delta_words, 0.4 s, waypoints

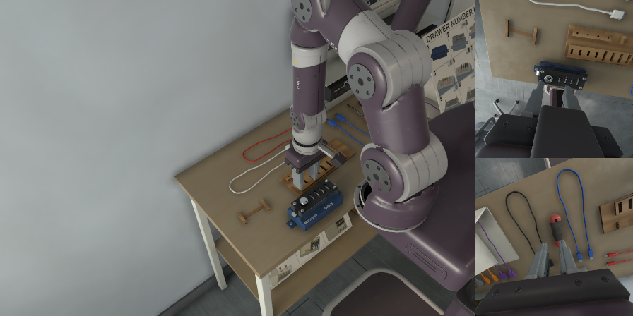R 380 816 968, 0 100 -1, -88 0 -48, 22. L 92 792 652, 0 100 1, 81 0 59, 40. Base. Camera 940, -8 73 68, 99 11 0

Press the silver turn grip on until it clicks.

R away 1 tipaway 0 L right 12 up 12 away 31 ccw 1 B500500500
